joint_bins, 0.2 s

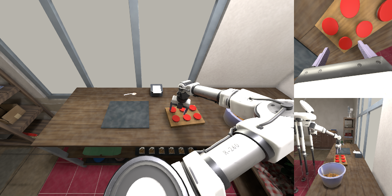R joints 74 110 -113 103 -74 64 -136, 685 -229 882, 0 0 -100, -36 -93 0, 90. Torso joints 662. Base. Head -1 45. Camera 251 -1 1456, 70 -1 -71, -1 -100 0

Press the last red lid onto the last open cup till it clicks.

118 128 134 109 138 140 119 210 128 128 128 128 128 128
